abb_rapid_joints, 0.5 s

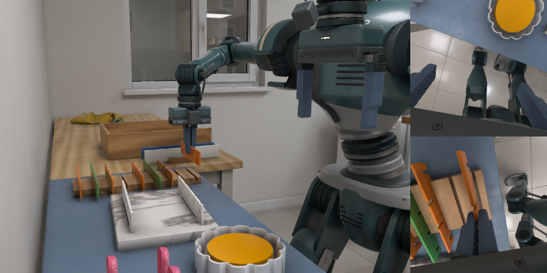R joints 60 100 -75 137 -98 77 -44, 263 -369 89, 0 0 -100, -99 13 0, 3. L joints 103 54 -77 134 -68 101 -98, 299 183 254, 0 0 -100, 0 -100 0, 110. Torso joints 424. Base. Camera 721 576 324, -46 -87 -19, -88 47 0
T_ROB_R: MoveAbsJ [60.3,99.5,-75.2,137.2,-97.6,76.6,-43.6], vmax, fine, tool0;
T_ROB_R: g_MoveTo 2.7;
T_ROB_L: MoveAbsJ [102.7,54.5,-77.3,133.6,-68.4,101.2,-97.9], vmax, fine, tool0;
T_ROB_L: g_MoveTo 110.0;
Set_torso [423.7];
Set_base [0.0,0.0,0.0];

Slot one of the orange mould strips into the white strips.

T_ROB_R: MoveAbsJ [63.9,79.1,-68.3,135.2,-96.3,90.5,-48.1], vmax, fine, tool0;
T_ROB_R: g_MoveTo 0.2;
T_ROB_L: MoveAbsJ [102.7,54.5,-77.3,133.6,-68.4,101.2,-98.0], vmax, fine, tool0;
Set_base [-0.2,-0.1,0.0];
